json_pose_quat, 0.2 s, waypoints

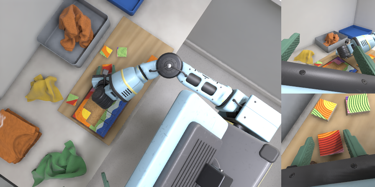R 660 -104 45, 47 -59 -66, -78 -63 1, 60. L 419 242 400, 79 -61 -7, -61 -75 -25, 110. Base. Camera 417 -47 993, 3 -6 -100, -82 -58 1
{"right": {"position": [0.660, -0.104, 0.045], "rotation": [0.181, 0.823, -0.389, 0.372], "gripper": 0.060}, "left": {"position": [0.419, 0.242, 0.400], "rotation": [0.137, 0.656, -0.324, 0.668], "gripper": 0.110}, "base": [0.000, 0.000, 0.000]}

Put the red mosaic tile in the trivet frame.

{"right": {"position": [0.659, -0.103, 0.036]}}
